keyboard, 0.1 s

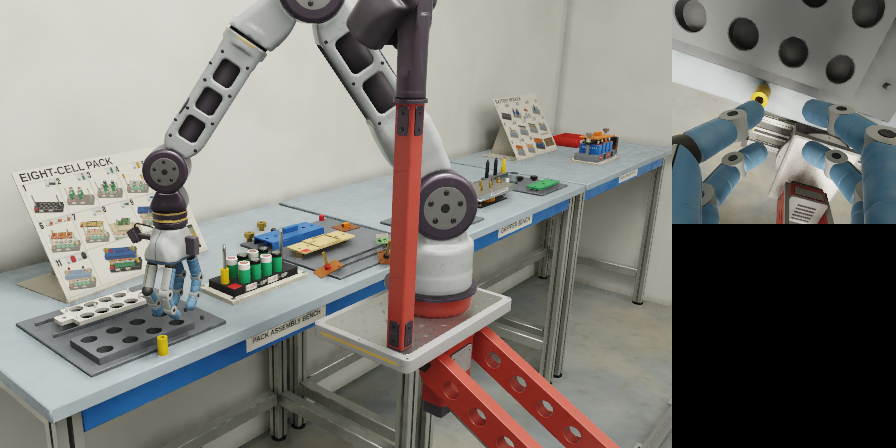R -285 484 1088, -1 100 -2, 36 2 93, 27, tips 19 -22 147, 18 22 147, -18 22 146, -18 -22 146. Base. Camera 1430, 0 29 96, 100 -1 0

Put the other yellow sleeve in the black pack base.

> a1 f6 s5 q2 x1
